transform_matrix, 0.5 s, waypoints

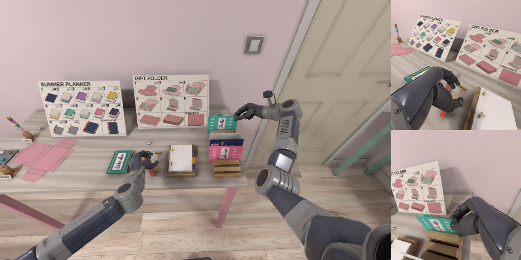R 688 -255 163, 6 76 -65, 99 -13 -6, 0, tips 15 39 125, 25 53 126, 6 54 125, -10 40 66, -21 39 59. L 533 147 83, 60 -48 -65, -70 -70 -13, 29, tips 15 -25 124, 24 -69 125, 6 -69 125, -10 -40 66, -21 -39 59. Base. Camera 115 -7 665, 71 -6 -71, -8 -100 0
right matrix: 0.132 0.990 0.057 0.688 0.641 -0.129 0.756 -0.255 0.756 -0.063 -0.652 0.163; gripper: 0.000; thumb: 0.015 0.039 0.125; index: 0.025 0.053 0.126; middle: 0.006 0.054 0.125; ring: -0.010 0.040 0.066; little: -0.021 0.039 0.059
left matrix: 0.387 -0.704 0.595 0.533 -0.535 -0.697 -0.477 0.147 0.751 -0.134 -0.646 0.083; gripper: 0.029; thumb: 0.015 -0.025 0.124; index: 0.024 -0.069 0.125; middle: 0.006 -0.069 0.125; ring: -0.010 -0.040 0.066; little: -0.021 -0.039 0.059
base: 0.000 0.000 0.000

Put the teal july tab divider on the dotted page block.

right matrix: 0.132 0.990 0.057 0.688 0.641 -0.129 0.756 -0.255 0.756 -0.063 -0.652 0.168; thumb: 0.019 0.071 0.108; index: 0.020 0.038 0.118; middle: 0.005 0.041 0.117; ring: -0.010 0.040 0.063; little: -0.020 0.039 0.056
left matrix: 0.387 -0.705 0.594 0.533 -0.536 -0.696 -0.478 0.147 0.750 -0.133 -0.647 0.083
